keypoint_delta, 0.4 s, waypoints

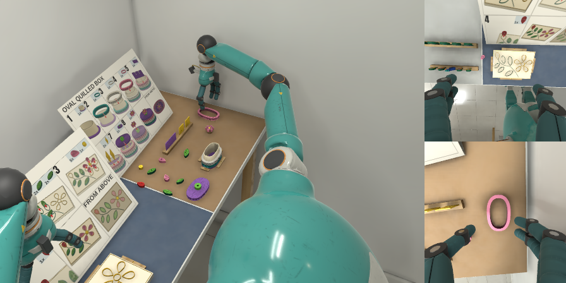R -25 838 1205, 0 100 -2, 51 1 86, 67, tips 0 -43 146, 12 41 147, -12 41 147. L -319 655 372, 0 100 0, 45 0 89, 126, tips 0 75 145, 12 -74 147, -12 -74 147. Base. Camera 915, -1 66 75, 100 1 0

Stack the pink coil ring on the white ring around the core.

R499516507498502499502500506t500498500i500502500m500502500 L500500500 B500500500
